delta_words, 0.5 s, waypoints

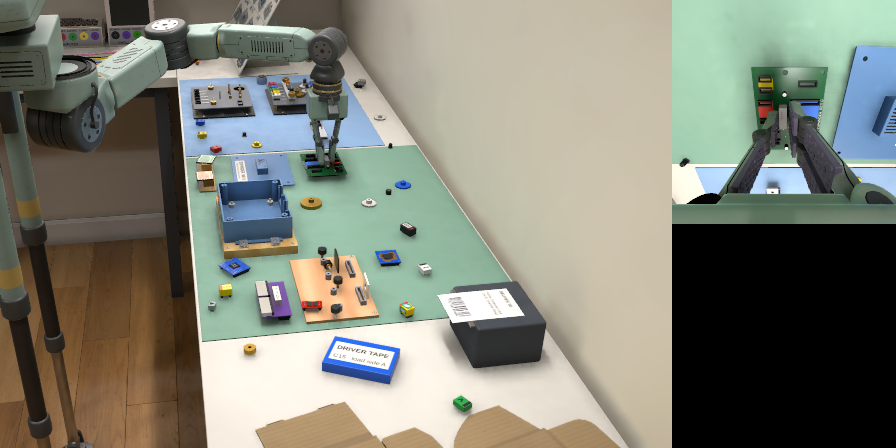R -7 759 1720, 0 100 0, -98 0 -19, 13. Base. Camera 1578, 1 48 88, 100 -2 0

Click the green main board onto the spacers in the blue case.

R down 1 tipaway 0 close 12 B500500500
